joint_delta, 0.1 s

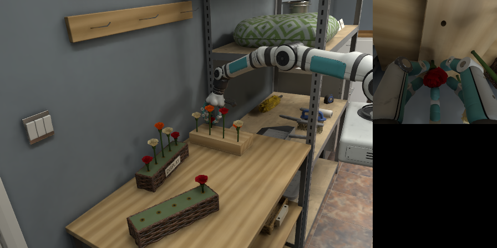R joints 23 77 38 15 56 -73, 801 -261 111, 24 12 -96, 70 66 26, 43, tips 0 -28 147, 28 -9 147, 18 24 148, -17 24 147, -29 -9 148. Torso joints 774. Base. Camera 144 1067 744, 48 -78 -40, -87 -49 -8

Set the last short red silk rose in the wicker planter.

R500499503500498499484t500504498i493502497m494492496r503495497l506501497 B500500500
